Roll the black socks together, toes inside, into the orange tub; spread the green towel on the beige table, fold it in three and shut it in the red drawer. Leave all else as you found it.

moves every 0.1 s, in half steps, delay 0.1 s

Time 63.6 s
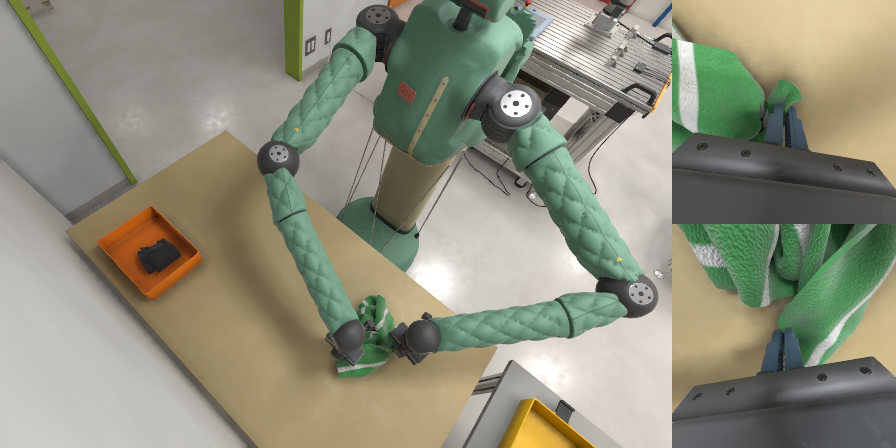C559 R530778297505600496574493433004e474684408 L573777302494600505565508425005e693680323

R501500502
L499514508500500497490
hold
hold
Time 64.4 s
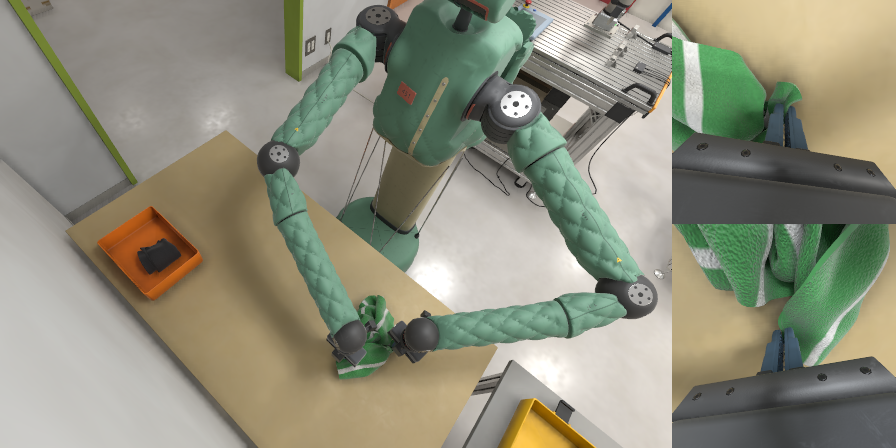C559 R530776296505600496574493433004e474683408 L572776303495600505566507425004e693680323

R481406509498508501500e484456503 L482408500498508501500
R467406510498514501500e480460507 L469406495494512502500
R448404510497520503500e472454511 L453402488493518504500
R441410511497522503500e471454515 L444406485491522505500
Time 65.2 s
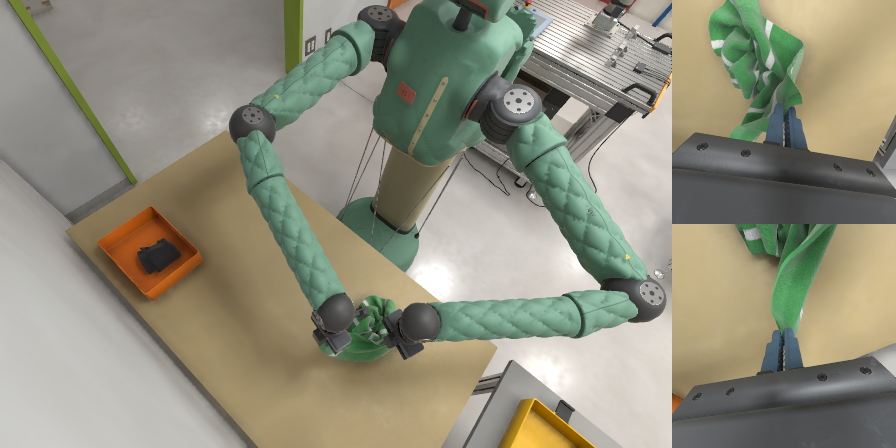C559 R515742298501600491558492419004e457658415 L558742299491600499549504413004e686671318

R437408512493532504500 L439408484487528503500
R432408513493534504500 L435408482487530503500
R431408515493534504500e478458524 L432408482489532502500
R432410513491532502500e483456520 L431410481489530502500
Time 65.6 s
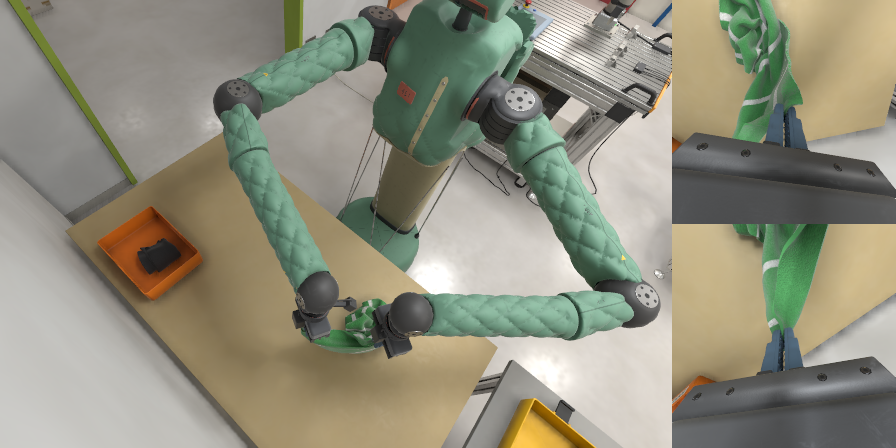C559 R499721300495599486536489407004e449648423 L543721294487599493528496404004e676667314

R432410513491532502500e483460523 L432410482486530502500
R431410515493532501500e484466522 L432408482486530502500
R434410515491532502500e487468519 L429408482486530502500
R432414513490532501500e487470522 L428412480486530502500
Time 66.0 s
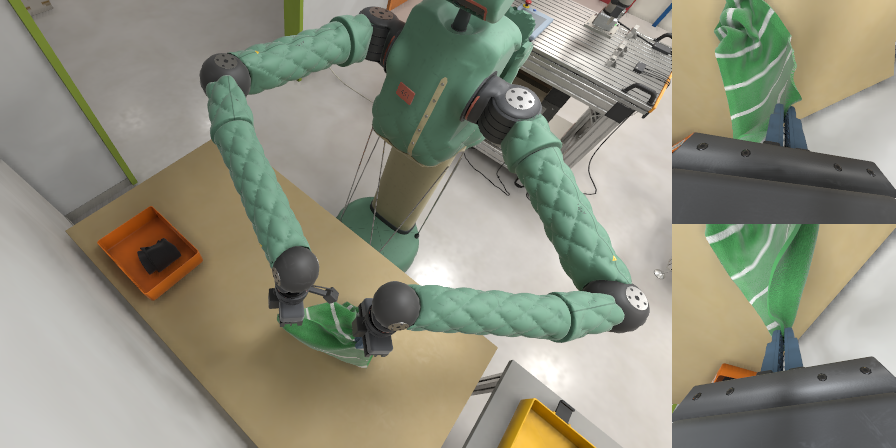C559 R487705302490598482516484403004e442636431 L531705290484598488509489401004e663661310

R431416515490532501500e489470520 L426416479484530500500
R429418516490530501500e490472519 L425418480486530499500
R434422515490528501500e492478518 L425422480486528499500
R434422515489530499500e491478521 L425422480486528499500
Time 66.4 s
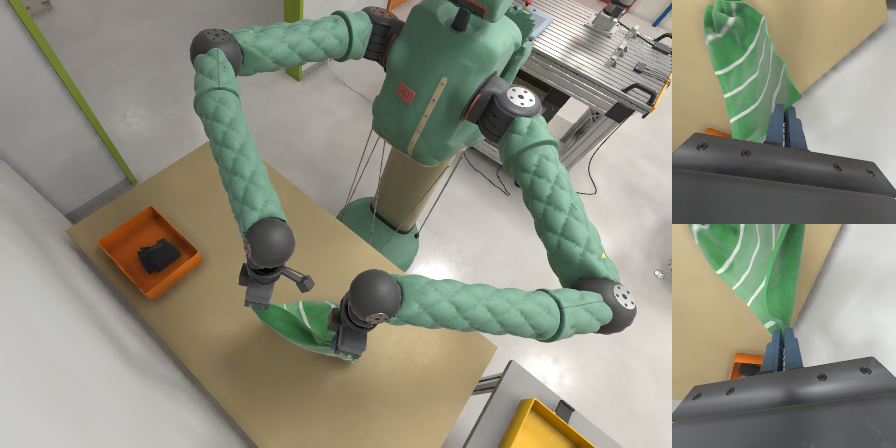C559 R470685305485596478491476403004e438627439 L513685285480596482485479403004e648655307

R431422515489530499500e493480517 L423420482483528499500
R430422513489530499500e495484515 L422422483483528499500
R424422513487530498500e496484511 L418420484483528499500
R420426511487530498500e498486510 L418426484485528497500
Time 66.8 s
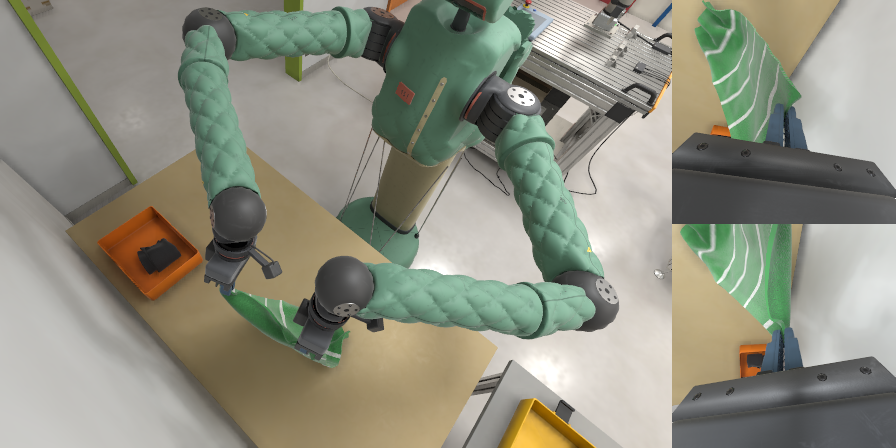C559 R456670307480595474470469410004e434620446 L497669280477594476466469411004e632647307

R413428509486530499500e498490507 L414426487485528497500
R412430508486530499500e500494503 L412428486485526497500
R410434506487528498500e505494496 L413434488485522497500
R409438505489522499500e506496492 L413436491487518498500
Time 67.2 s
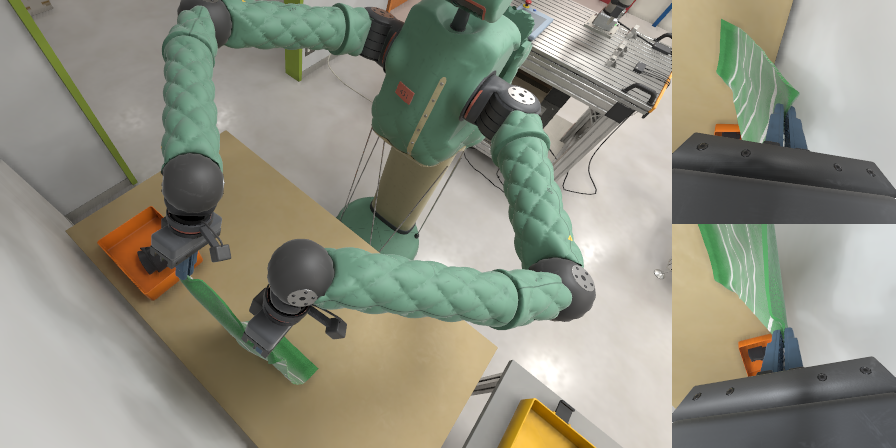C559 R437655309476592470451461422004e432615452 L478654276474592471448462423004e614638309

R403446504492516499500e508500488 L413444491492512499500
R402452505 L411450492494506500500
R405460506 L417460492
R407464506 L423464493
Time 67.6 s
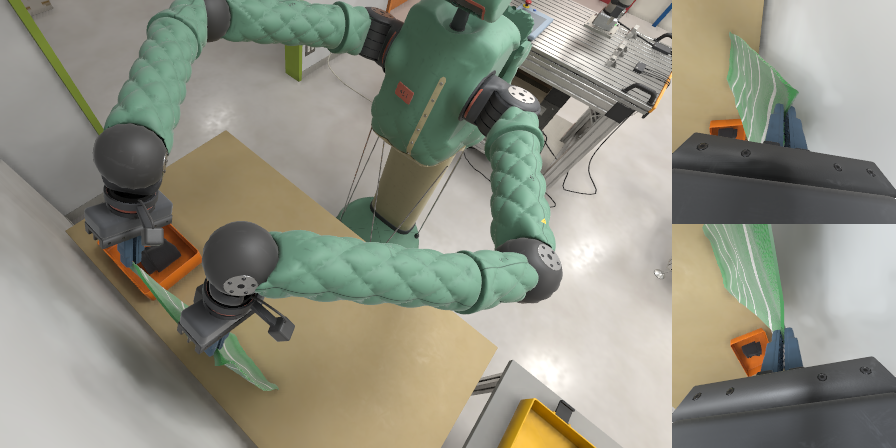C559 R418644309474591468441458431004e432612454 L459643274472591469441458431004e594630314

R430474505 L445472494
R454480505500502503500 L466480495
R478488505 L490488495
L505494496
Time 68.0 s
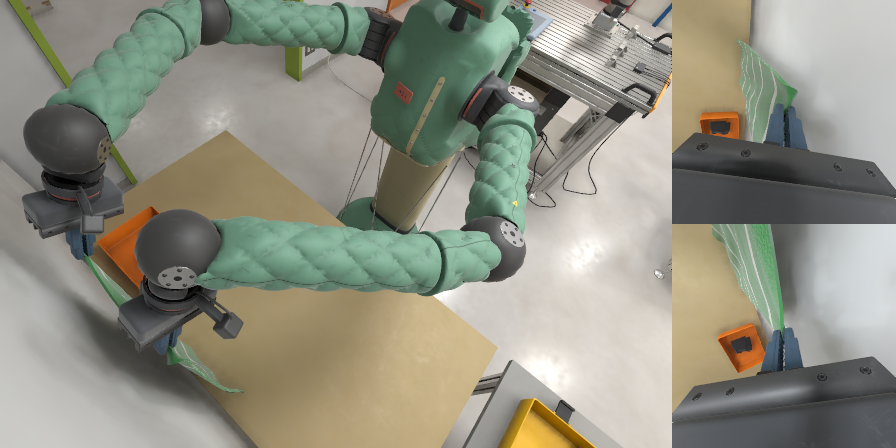C559 R403639309474591467441458431004e433613452 L446638273472591469441458431004e579626321

hold
hold
hold
hold
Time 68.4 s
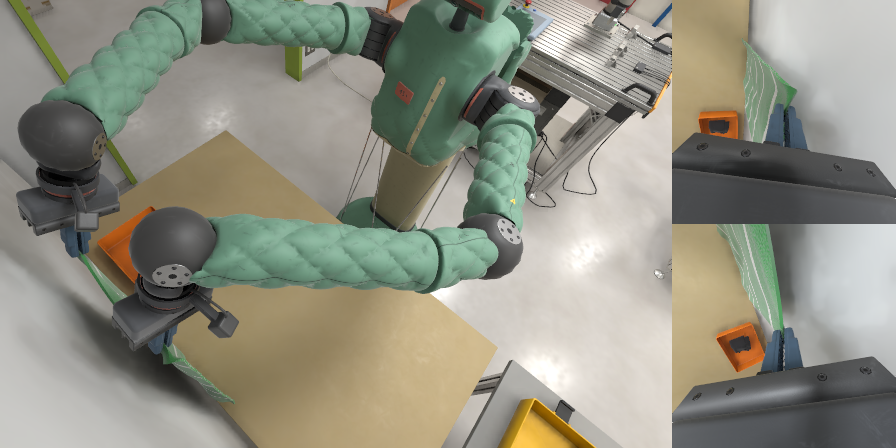C559 R402638309473591467441458431004e433613452 L445637273471591469441458432004e578625322

hold
hold
hold
hold
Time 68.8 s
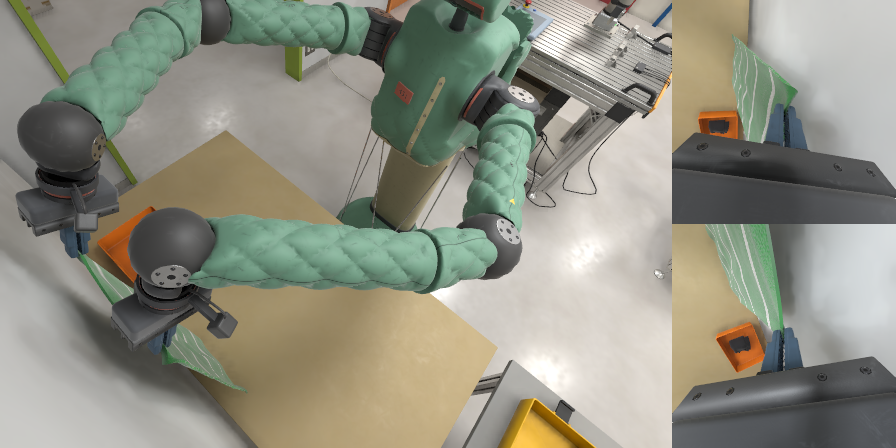C559 R402638309473591467441458431004e433613452 L444637273472591469441458432004e578625322

hold
hold
hold
hold
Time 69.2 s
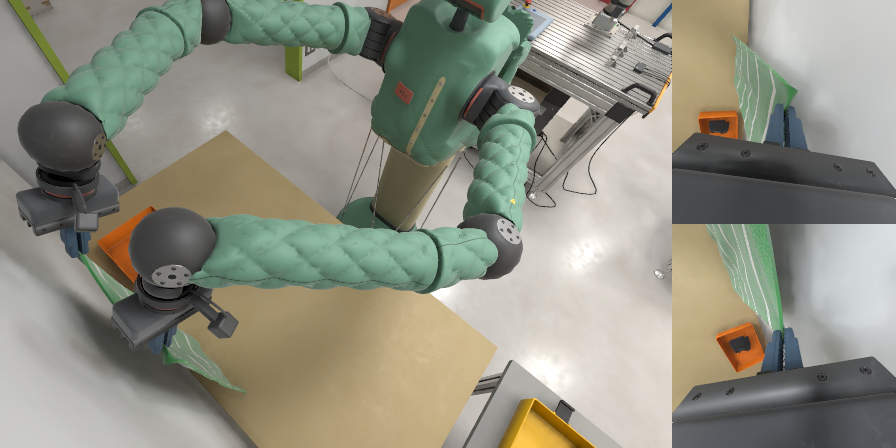C559 R402638309473591467441457431004e433613452 L444637273472591469441458432004e578625322

hold
hold
hold
hold
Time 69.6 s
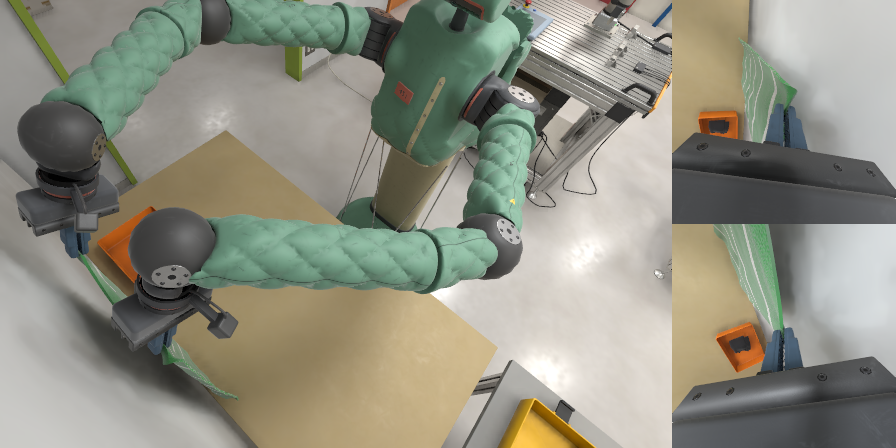C559 R402638309473591467441458431004e433613452 L444637273472591469441458432004e578625322

hold
hold
hold
hold
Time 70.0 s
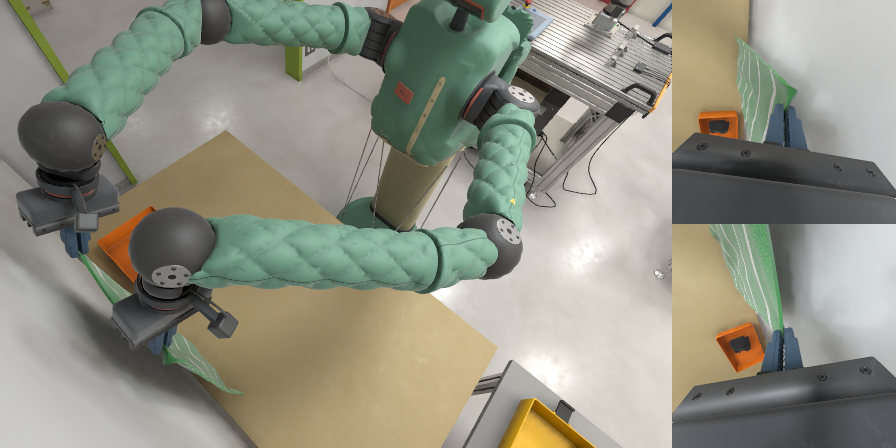C559 R402638309473591467441457431004e433613452 L444637273472591469441458432004e578625322

hold
hold
hold
hold
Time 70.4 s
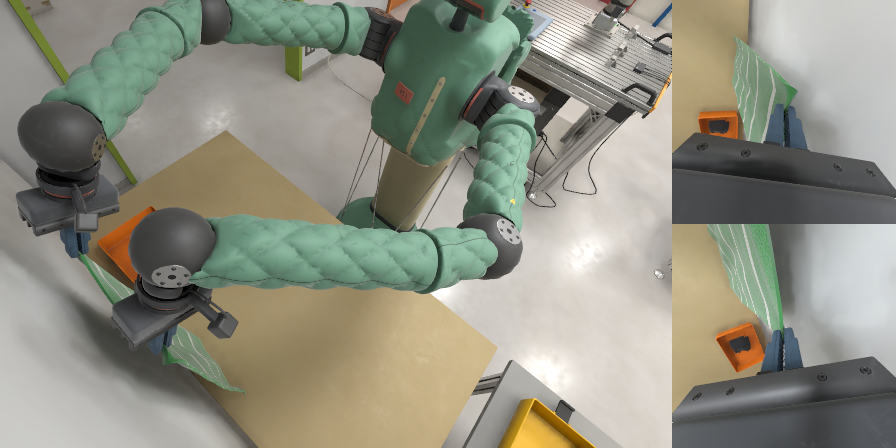C559 R402638309473591467441457431004e433613452 L444637273472591469441458432004e578625322

hold
hold
hold
hold
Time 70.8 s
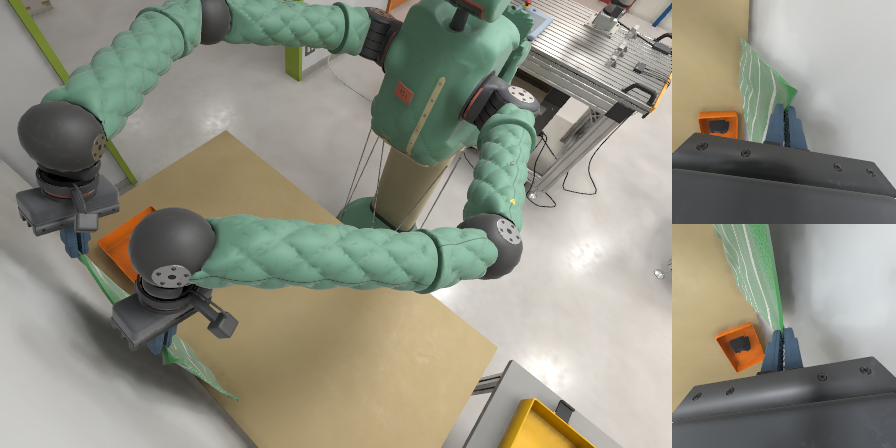C559 R402638309473591467441457431004e433613452 L444637273472591469441458432004e578625322

R505504515 L515504505
R512510524 L522514516
R521520537e488514510 L529526531
R529528549e480516525 L537536542
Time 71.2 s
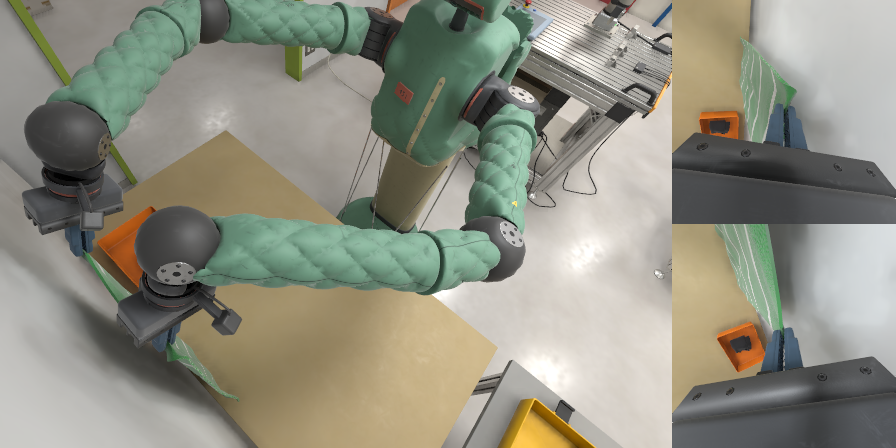C559 R403639310473591467441457431004e431613454 L445638274472591468441457431004e580626320

R536534557e476520534 L540542553
R537536558e476524534 L541546554497498500500
R538536557500500503500e476524534 L540546555
R538538557e478524532 L540548555
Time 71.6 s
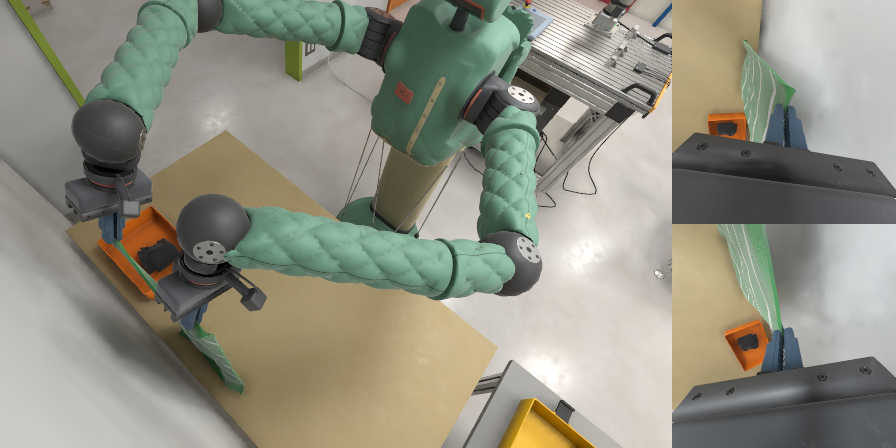C559 R410646321473590467441457431004e425614466 L452647285471590467441456432004e590632316

R541542560e479524531 L541550557
R542546558e481524530 L542552558500500500500
R545554559500500500500 L547558557
R549564560498500501500 L550570558498500501500
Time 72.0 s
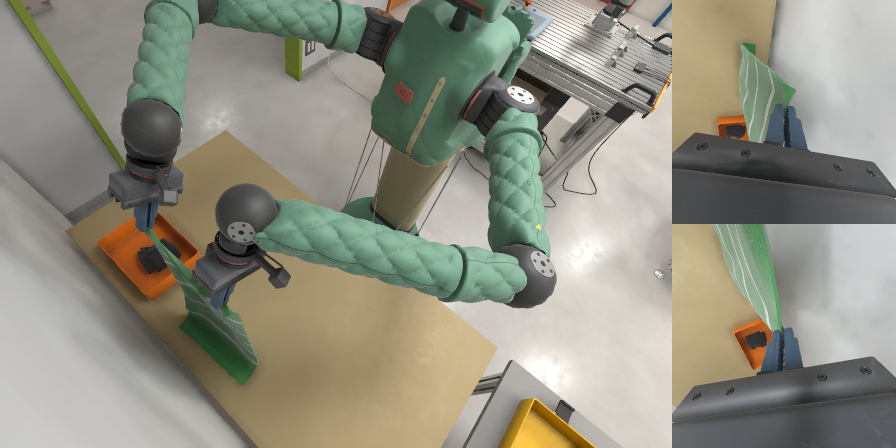C559 R417653331472590466442456432004e419616477 L458656295471590466441456432004e599637312

R551570559 L551574556
R554578559500500503500e484532524 L555580558498498501500
R554578559 L555578558
R555578561498500501500 L557580560498500501500
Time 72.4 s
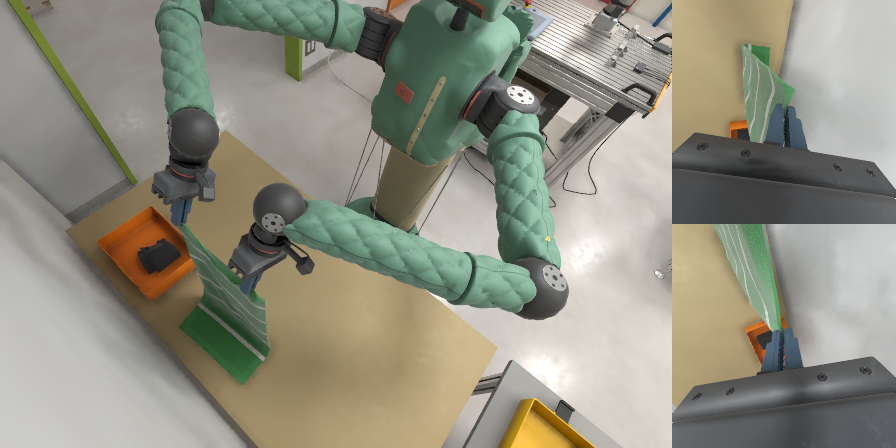C559 R427669344471589465442454433004e414622487 L469672309470589465442454433004e609645309

R554578562e492532509 L555578558498500501500e534542494
R552578561498500501500e489536518 L552578558e530540495
R555578564e494528508 L557580560498498501500e530542495
R554578562e489544515 L554578559
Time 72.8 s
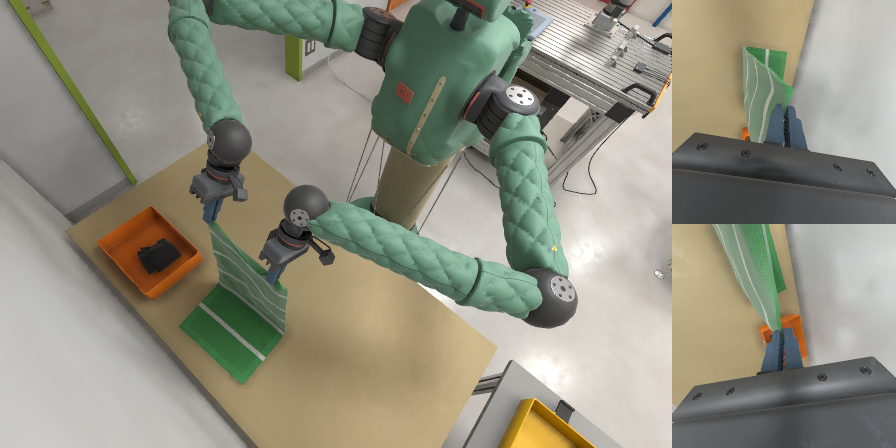C559 R438686356469588463442452434004e411627495 L479688321469588464442453433004e618652307

R554576559498498501500e489548515 L555578558498500501500
R554582562 L554582559498500501500
R554578562500500503500 L554578559497500503500
R554580562500500503500 L555578558
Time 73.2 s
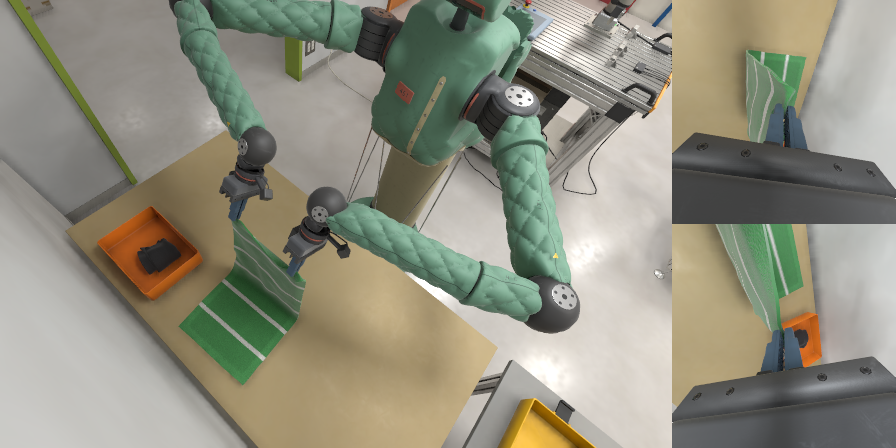C559 R448702368469587462443451434004e409634500 L489705332467587463443451434004e625661307

R554578559497500503500 L555580558496498501500
R552578561495500504500e495546504 L554580556495498504500
R551578559495500504500e497546500 L551580556495500504500
R551578556495500507500e498552494 L550578555494500505500
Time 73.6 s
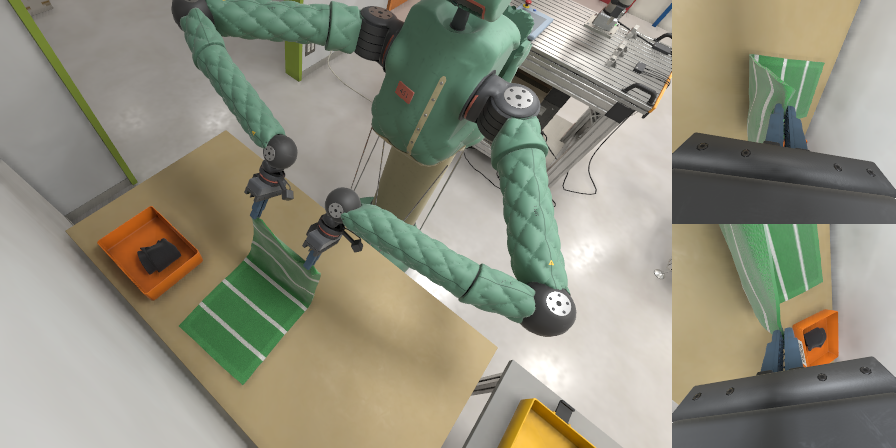C559 R457717378467586461444449435004e408644503 L498719343466586461444449435004e630670307

R551582559495500507500e497560497 L551580556494500505500e508534506
R551582559494500505500e500562497 L551580556494498505500e515554508
R551580559494500505500e500564497 L551580556494498505500e513564512
R550578558495500504500e503566495 L551580553493500504500
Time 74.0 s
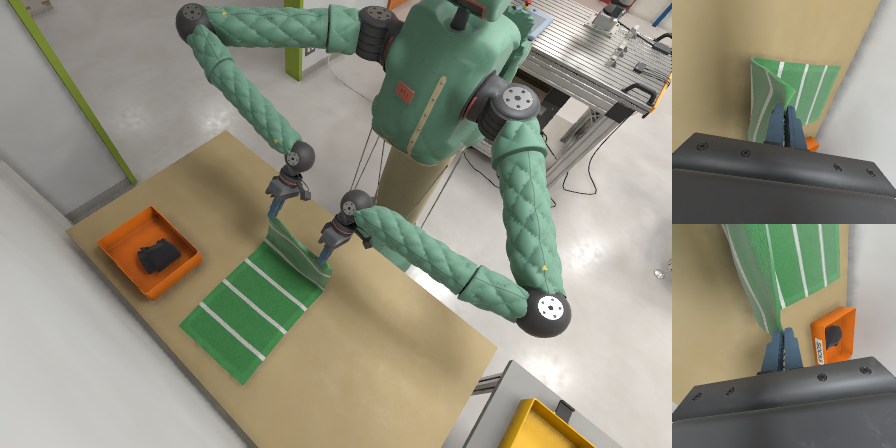C559 R467733390464583457446444437004e407655504 L508736354463583458446444437004e633679309

R550578558495500504500e505566493 L551578553493500504500
R548578556494500505500e506568492 L550576555494500505500
R547574555495500507500 L547570552494500505500
R542560548497500505500 L541558544494498505500e502544514
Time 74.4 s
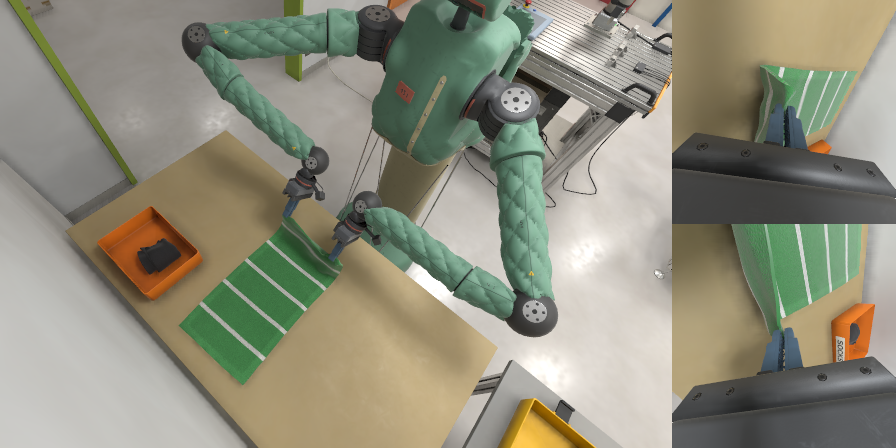C559 R479753403461579453448439440004e408668503 L519755367460579454448439440004e635692312

R533544538495500504500 L531542536495498504500e482502500
R522530529 L522526529497500503500e452448484
R517522523498500501500 L515516521e418402476
R517524523500500503500 L517518520497500500500e394384478
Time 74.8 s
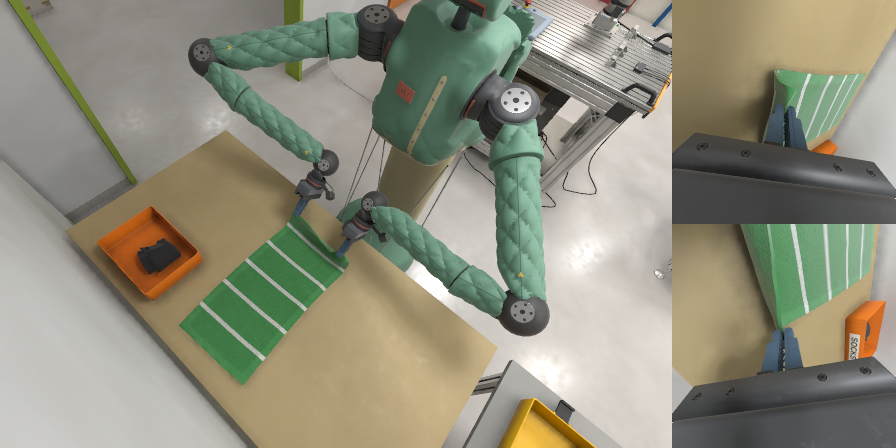C559 R486763411459576451450435442004e409679502 L525765374457576452451435442004e631693312

R520524523497500503500 L518518521496498501500e370374488
R521524524497500503500 L520520523e346372508
R522524529497500503500 L522520523497500500500e333372527
R524526527497500503500 L524520522497500500500
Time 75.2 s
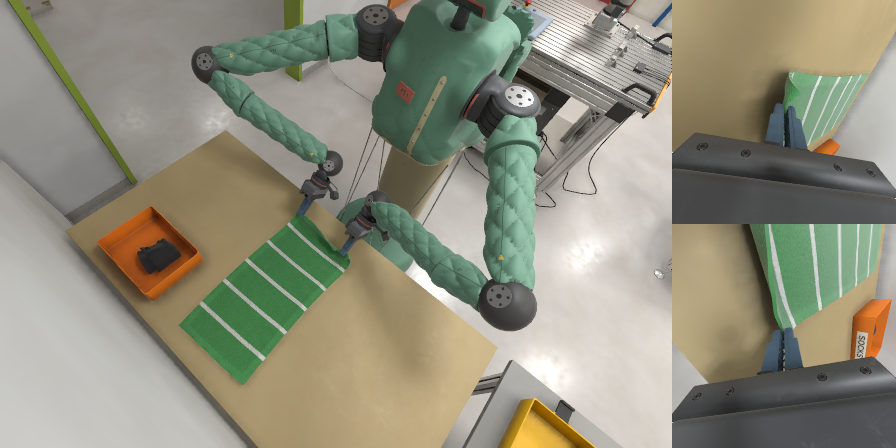C559 R489768415457575449451434443004e411685502 L528769379456575450452433443004e605668310

R522526526497500503500e503518497 L523518520496498501500e354416552
R517518517e506518498 L519514513e373428546
R508506509500500503511 L508504506497498500511e418450534
R504502505 L507502505
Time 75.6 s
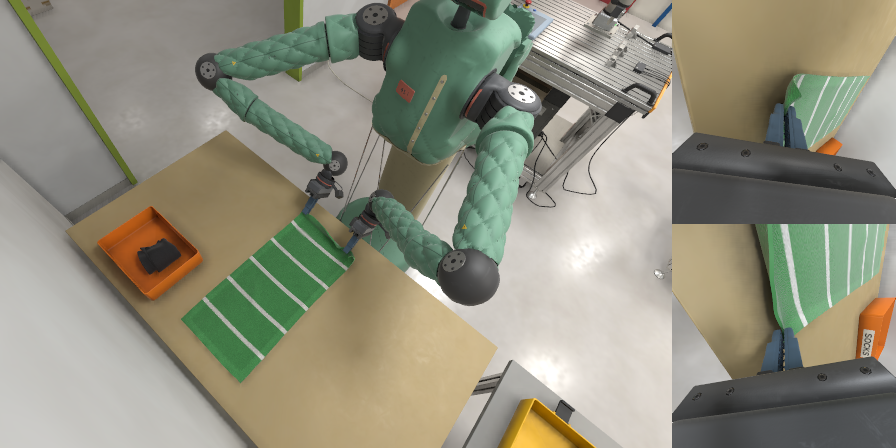C559 R493773420457574448452432444004e412690501 L532773382455573449452432445004e578651318

R504490502500502500522 L506490500500500500522
R510484505503502497500 L510486505503500497500e519494492
R513478512506500495500 L513480512506500495500e537500484
R521468521512498490500 L520470523511500491500e557500474
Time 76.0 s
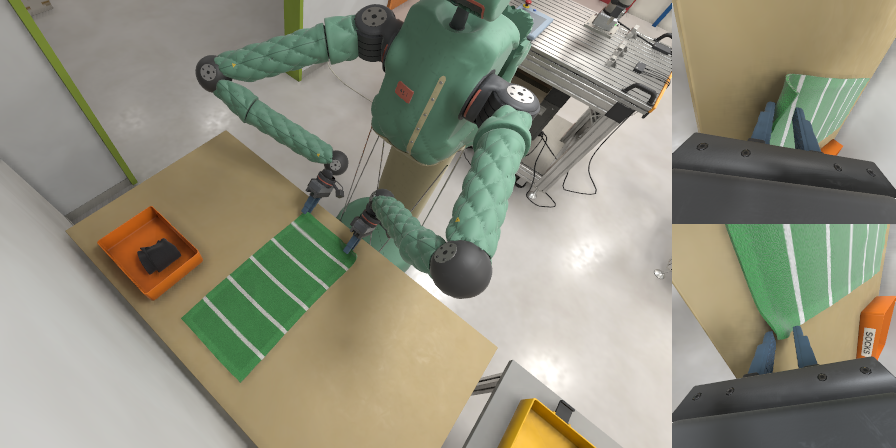C559 R494773421457574449451433444026e412691501 L533773383456574449452433444026e577650319

R523464527515500487504 L523464527514502488504e567498474
R520468523513500491500 L521468524512500490500e559498476
R516478518510500494500 L517480517509500492500e544500483
L507486508e525500492
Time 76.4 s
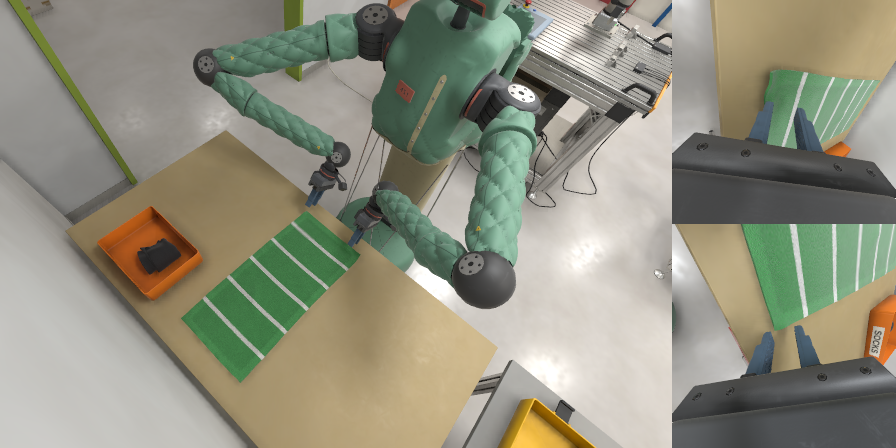C559 R498767426463581456447442438030e411686502 L537767388462581456447442438030e588651314

R504496502 Le512500495
hold
hold
hold
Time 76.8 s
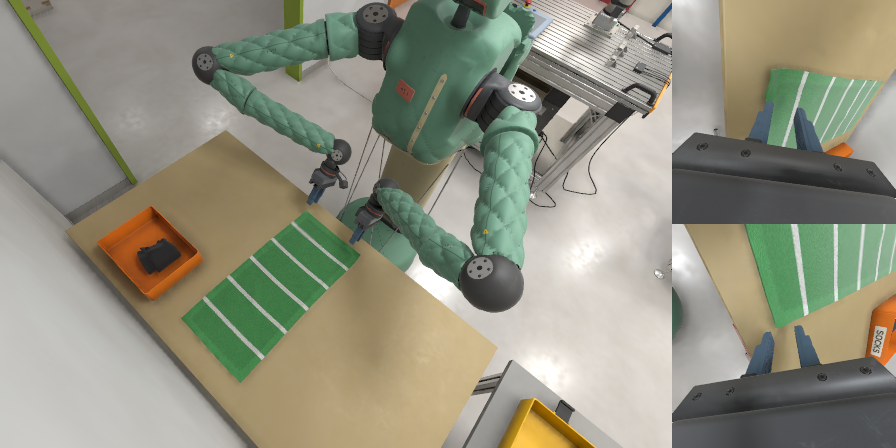C559 R499765426464583457446444437030e411684502 L538765389463583457446444437030e591651313

hold
R504496499 L504498499
hold
R504498499
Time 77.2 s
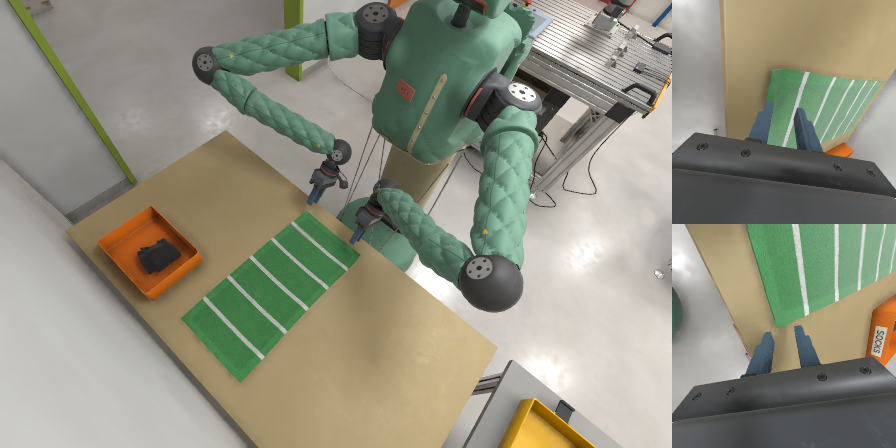C559 R499765427464583457446444437030e411685502 L538765389463583457446444437030e591651313

hold
hold
R500496500 L502498499502500499500
R492490488503500497500 L492492488504500499500e539496487
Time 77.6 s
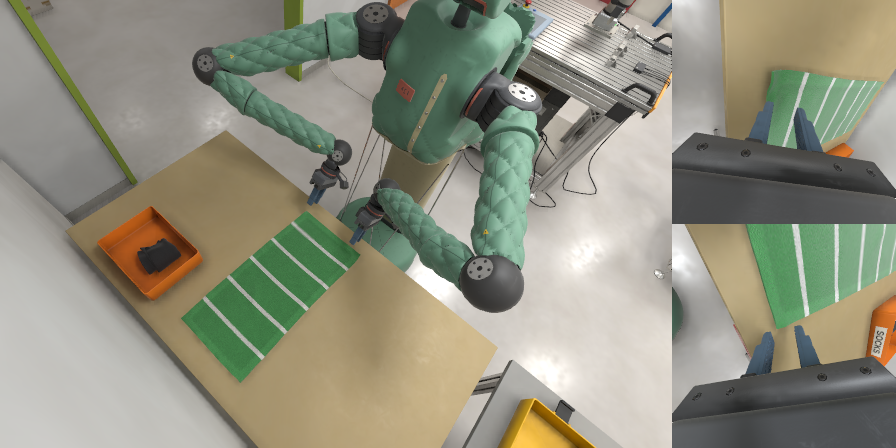C559 R499765426464583457446444437030e411685502 L538765389463583457446444437030e591651313

R479482473506500495500 L481484472506500498500e569506482
R461472449509500492500 L466472448509500492500
R445460426512500490507 L449460428514500488507
R435460419517500486500e487426500 L439460418517500486500e606498480
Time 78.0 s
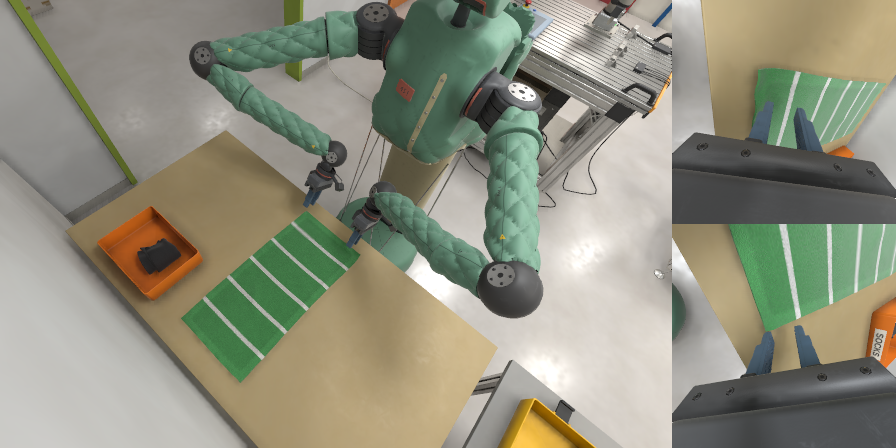C559 R496763423466585460445447435030e410678503 L535763385465585460445447436030e601649310

R430458415517500486500e491426492 L434460414518500487500e593504486
R430468410517500486500e496440483 L438474406518500487500
R429482408517500486506 L429480408516502488506
R426498411517500486500 L431498411517500486500
